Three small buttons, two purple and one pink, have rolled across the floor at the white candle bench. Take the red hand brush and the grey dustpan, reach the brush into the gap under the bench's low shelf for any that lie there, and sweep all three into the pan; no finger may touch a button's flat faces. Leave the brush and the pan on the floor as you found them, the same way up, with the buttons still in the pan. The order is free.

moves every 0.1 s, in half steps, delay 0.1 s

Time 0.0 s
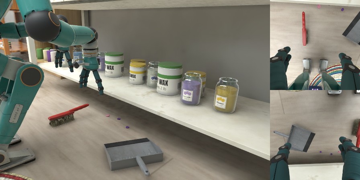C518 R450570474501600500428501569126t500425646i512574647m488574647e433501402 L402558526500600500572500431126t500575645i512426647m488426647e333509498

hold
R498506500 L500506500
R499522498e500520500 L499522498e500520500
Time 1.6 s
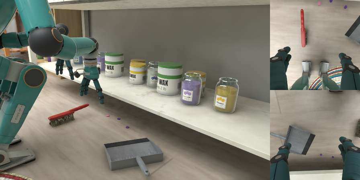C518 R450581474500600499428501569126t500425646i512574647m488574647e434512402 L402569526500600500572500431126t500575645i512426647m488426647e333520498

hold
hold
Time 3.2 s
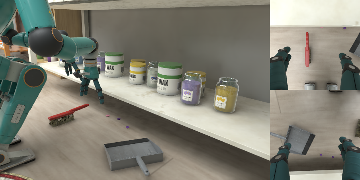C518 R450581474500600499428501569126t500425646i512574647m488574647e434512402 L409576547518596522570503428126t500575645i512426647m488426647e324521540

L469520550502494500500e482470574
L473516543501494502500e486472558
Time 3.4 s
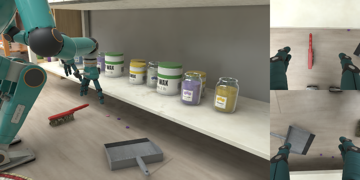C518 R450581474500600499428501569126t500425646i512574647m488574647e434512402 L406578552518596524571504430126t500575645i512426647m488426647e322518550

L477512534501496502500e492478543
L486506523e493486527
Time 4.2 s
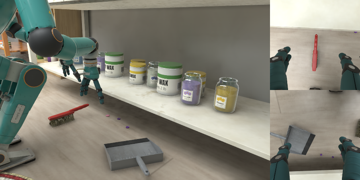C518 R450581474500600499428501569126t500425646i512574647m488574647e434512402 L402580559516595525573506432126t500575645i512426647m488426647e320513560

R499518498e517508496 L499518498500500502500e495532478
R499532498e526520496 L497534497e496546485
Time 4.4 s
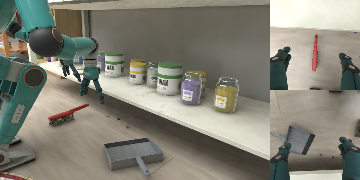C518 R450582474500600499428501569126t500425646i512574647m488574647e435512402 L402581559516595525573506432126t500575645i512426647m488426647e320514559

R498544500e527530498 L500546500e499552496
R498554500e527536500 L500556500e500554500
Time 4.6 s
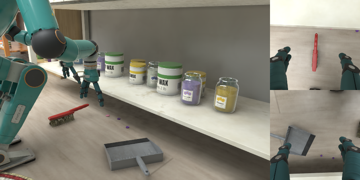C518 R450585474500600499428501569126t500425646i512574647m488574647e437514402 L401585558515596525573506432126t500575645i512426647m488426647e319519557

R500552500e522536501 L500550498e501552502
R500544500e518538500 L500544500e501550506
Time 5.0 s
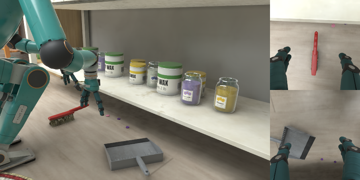C518 R450596474500600499428501569126t500425646i512574647m488574647e442522402 L401596558515596525573506432126t500575645i512426647m488426647e319530558

R502540500e518536502 L502540500e501546504
R500540502e516534502 L500540500e501546504
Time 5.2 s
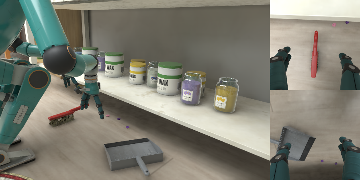C518 R450601474500600499428501569126t500425646i512574647m488574647e445528402 L401601559515596525573506432126t500575645i512426647m488426647e319538559

R501538502e516532502 L502536500e501542504
R502538500e518530502 L502536500e501540504
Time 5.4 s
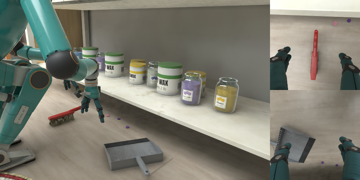C518 R450605474500600499428501569126t500425646i512574647m488574647e446529402 L401604559515596525573506432126t500575645i512426647m488426647e319540559

R502536500e518528502 L501536502e501538504
R500530500e518524500 L500532500e499536506
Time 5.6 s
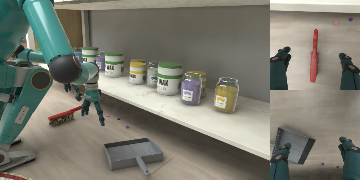C518 R450609474500600499428501569126t500425646i512574647m488574647e448533402 L402608559515596525573506432126t500575645i512426647m488426647e320545559

R500520500e518514500 L500520500e499526506
R500510500e514504501
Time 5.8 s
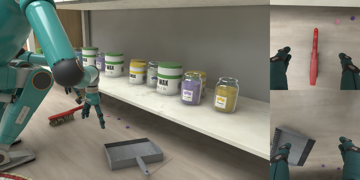C518 R450612474500600499428501569126t500425646i512574647m488574647e450535402 L402612559515596525573506432126t500575645i512426647m488426647e320549560

R500502500e506498501 L500502500
hold
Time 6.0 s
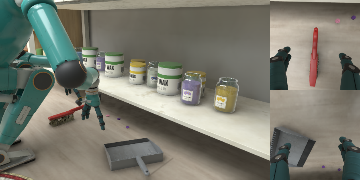C518 R450613474501600499428501569126t500425646i512574647m488574647e451536402 L402613559515596525573506432126t500575645i512426647m488426647e320550560

hold
L500502500500500498500
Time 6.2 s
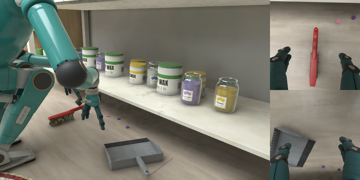C518 R450613474500600499428501569126t500425646i512574647m488574647e451536402 L402613559515596525573506432126t500575645i512426647m488426647e320550560

R514502491500492500500t500506500i500494500m500494500 L501502502t500493500i500507500m500507500
R549502469500474500500t500512500i500488500m500488500 L503502511497502495500t500488500i500512500m500512500
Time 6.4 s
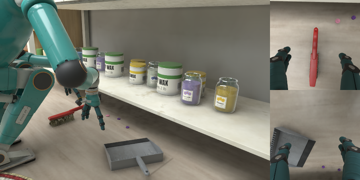C518 R450613474500600499428501569126t500425646i512574647m488574647e451536402 L402613559516595525573506432126t500575645i512426647m488426647e319550560

R579504447498460501500t500511500i500489500m500489500 L505502514496504493500t500489500i500512500m500512500
R589504439498454501500t500509499i500490499m500490499 L502502509t500491500i500511500m500511500
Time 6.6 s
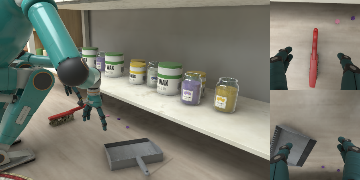C518 R455614471501600499422501563119t500431646i512567647m488567647e455532401 L402613560517595524573504432119t500569646i512433647m488433647e319550561

R591502440498452501500t500507500i500489500m500489500 Lt500493500i500511500m500511500
R589502439498452501500t500506500i500489500m500489500 Lt500494500i500511500m500511500
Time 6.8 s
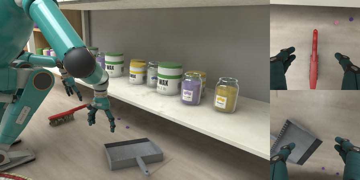C518 R464614465500600498413501549106t500438646i512561647m488561647e461524398 L402613561519595523572502431106t500563646i512440647m488440647e318549562

R589502439498452501500t500506500i500488500m500488500 Lt500494500i500511500m500511500
R589504439498452501500t500506500i500489500m500489500 Lt500494500i500511500m500511500
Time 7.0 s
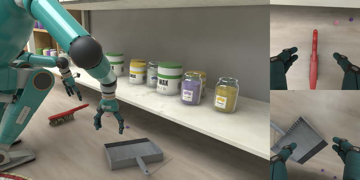C518 R474614458500600497405501533095t500442646i512554647m488554647e466517397 L403613561519595523572502431095t500558646i512447647m488447647e318549562

R588504441498452501500t500507500i500489500m500489500 L500500500t500493500i500511500m500511500
R588502441496450499500t500508500i500488500m500488500 Lt500492500i500511500m500511500
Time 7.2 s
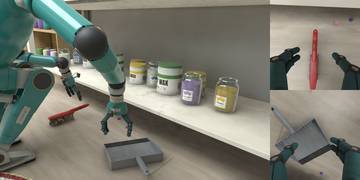C518 R483615452500600496401500515085t500445646i512547647m488547647e470510396 L403613561519595523572502431085t500555646i512453647m488453647e318549562

R591502440496450499500t500509500i500488500m500488500 Lt500491500i500512500m500512500
R589502439496452499500t500509500i500495500m500495500 Lt500491500i500505500m500505500
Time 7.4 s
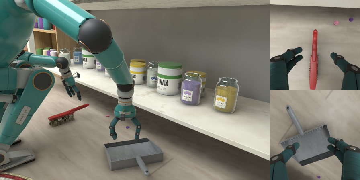C518 R493615446500600495400500497074t500449646i512541647m488541647e473506397 L403613561519595523572502431074t500550646i512459647m488459647e318549562

R574502450498460500500t500509500i500495500m500495500 Lt500491500i500505500m500505500
R540502473500476500500t500509500i500496500m500496500 Lt500491500i500504500m500504500
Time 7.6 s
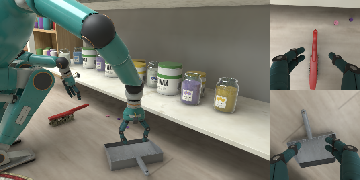C518 R502615439501600494402500479063t500455646i512535647m488535647e475503398 L403613561519595523572502431063t500545646i512465647m488465647e318549562

Rt500504500i500499500m500499500 Lt500497500i500501500m500501500
Rt500507499i500492499m500492499 Lt500493499i500508499m500508499
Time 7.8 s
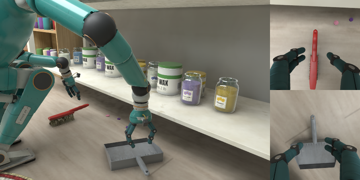C518 R507615436502600494405500470056t500460646i512533647m488533647e475503398 L403613561519595523572502431056t500540646i512467647m488467647e318549562

Rt500505500i500499500m500499500 Li500502500m500502500
Rt500505500
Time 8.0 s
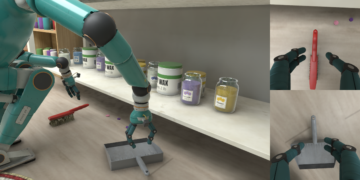C518 R507615435502600494405500469052t500463646i512532647m488532647e475503398 L403613561519595523572502431053t500538646i512468647m488468647e318549562

R500514500t500505499i500496499m500496499 L503514503t500496499i500503499m500503499
R502550500t500505500i500497500m500497500 L511548507t500495500i500503500m500503500
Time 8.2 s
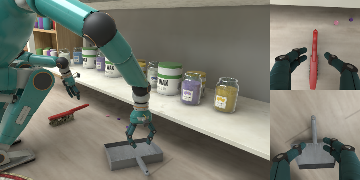C518 R507615435502600494405500469047t500467646i512530647m488530647e475503398 L403613561519595523572502431046t500534645i512470647m488470647e318549562

R502580500t500506499i500495499m500495499 L516576510e526508488
R502584499t500501500i500499500m500499500 L517580514t500497500i500502500m500502500e529508491
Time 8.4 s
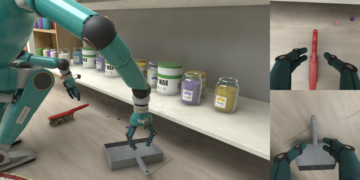C518 R508620435502600494405500469041t500469645i512528646m488528646e474507400 L404618561519595523572502431042t500531645i512472646m488472646e319550560

R503572497499500498500t500504500i500497500m500497500 L515568516t500491498i500508498m500508498e527506490
R500554498t500500501i500501501m500501501 L509552513t500499500i500499500m500499500e521504491
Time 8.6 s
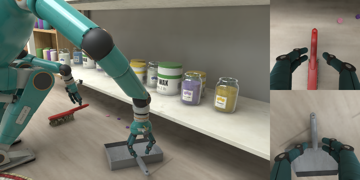C518 R508631435501600494405499470037t500472645i512526646m488526646e471518405 L406628563519595523572502431038t500529645i512474646m488474646e324551559

R500534498 L506532508t500501501i500498501m500498501e514502495
R500516498t500499500 L501514504i500496501m500496501
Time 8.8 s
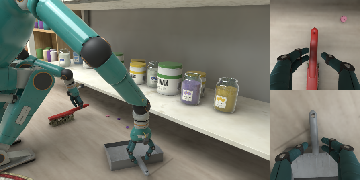C518 R508636435502600493405500470036t500473645i512526647m488526647e470522407 L407633565519595523572502431033t500525644i512476646m488476646e326551558

Ri500501500m500501500
L500500500
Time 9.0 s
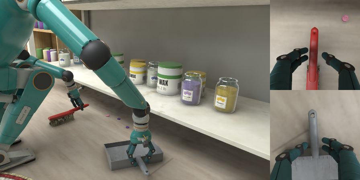C518 R508637435502600493405500470037t500472646i512527647m488527647e470522407 L407634565519595523572502431037t500528645i512473647m488473647e326551558

Rt500505500i500494500m500494500 Lt500495500i500505500m500505500
Ri500494500m500494500
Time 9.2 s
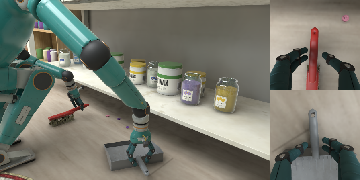C518 R508637435502600493405500470038t500472645i512527647m488527647e470522407 L407634565519595523572502431038t500528646i512473647m488473647e326551558

Rt500505500 Lt500495500i500505500m500505500
Rt500505500i500494500m500494500 Lt500495500i500505500m500505500
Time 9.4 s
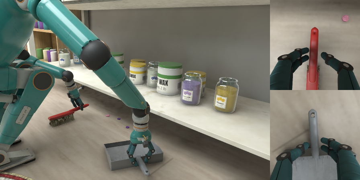C518 R508637435502600493405500470029t500476645i512522647m488522647e470522407 L407634565519595523572502431030t500524646i512477647m488477647e326551558

Rt500505500i500494500m500494500 Lt500495500i500505500m500505500
Rt500505500i500494500m500494500 Lt500495500i500505500m500505500
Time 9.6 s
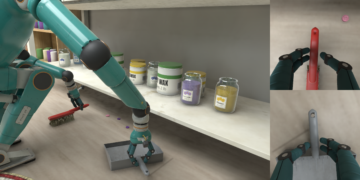C518 R508637435502600493405500470022t500480645i512519647m488519647e470522407 L407634565519595523572502431024t500520646i512480647m488480647e326551558

Rt500505500i500494500m500494500 Lt500495500i500505500m500505500
Rt500502499i500498499m500498499 Lt500497500i500505500m500502500
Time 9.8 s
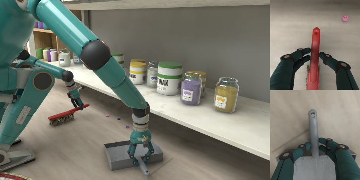C518 R508637435502600493405500470020t500481646i512517647m488517647e470522407 L407634565519595523572502431020t500519646i512482647m488481647e326551558

Rt500509497i500493497m500493497 Lt500495498i500504498m500504498
Rt500515493i500488495m500488495 Lt500488495i500509496m500509496
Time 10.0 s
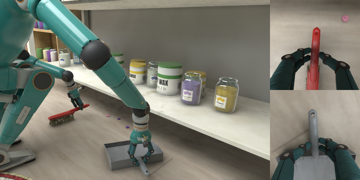C518 R508637435502600493405500470019t500481646i512517647m488517647e470522407 L407634565519595523572502431019t500519646i512483647m488482647e326551558

Rt500519492i500486494m500486494 Lt500482491i500513494m500514494
Rt500518492 Lt500482492i500513495
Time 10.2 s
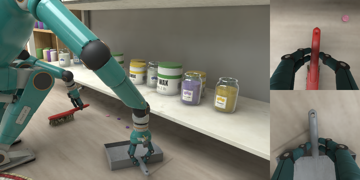C518 R508637435502600493405500470017t500482645i512516647m488516647e470522407 L407634565519595523572502431018t500517645i512483646m488483646e326551558

Ri500486495m500486495 Li500514495m500514495
hold
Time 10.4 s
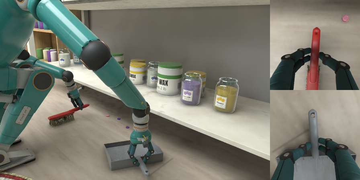C518 R508637435502600493405500470017t500482645i512516646m488516646e470522407 L407634565519595523572502431017t500517645i512483646m488483646e326551558

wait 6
R461496515502514500500 L499498487497524503500
R423494531502526500500 L497496477494550509500
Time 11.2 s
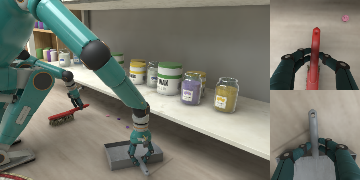C518 R507637435502600493404500471017t500482645i512516646m488516646e470522407 L407635565520595522571502429017t500517645i512483646m488483646e326551558

R404496538502532500500e477504470 L500494475493562511500e508478543
R405498537500532500500 L505496479493564511500e520476546
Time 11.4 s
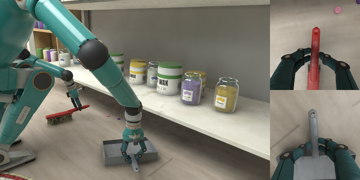C518 R498637439502600494402500481017t500482645i512516646m488516647e468521404 L407634562520597516554503416017t500517645i512483646m488483646e326550561

R404500538500534500500 L506498483495564513500e529476540
R412500538500532502500 L510498486497564514500e537478534
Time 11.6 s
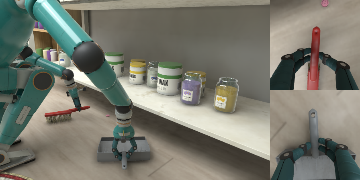C518 R487637443501600493400501493017t500482645i512516646m488516647e465523402 L407634559519598509533503406017t500517645i512483646m488483646e328548566

R444500526500520502500 L513498489497564514500e544478529
L514498491499564514500e548480524
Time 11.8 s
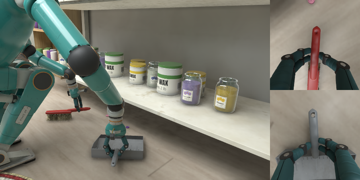C518 R478637447500600493400500505017t500482645i512516646m488516647e461526400 L409634557515599503503503400017t500517645i512483646m488483647e334544570

R498500500 L516498494501564515500e551480519
L516498492503562515500e555482511
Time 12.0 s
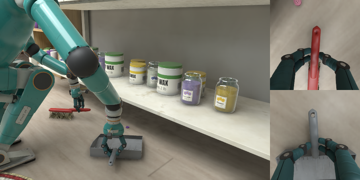C518 R478637447500600493400500506017t500482645i512516646m488516647e461526400 L410634556512599501485503401017t500517645i512483646m488483647e336543572

L518498492505562514500e554482505
L520498493505562512500e553484501
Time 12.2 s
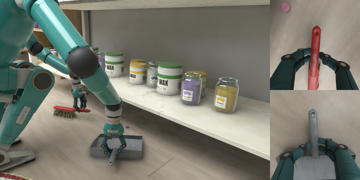C518 R478637447500600493400500505017t500482645i512516646m488516647e461526400 L412634556507600501463503407017t500517645i512483646m488483647e342541573

L520498495507564512500e554484499
L520498495509564513500
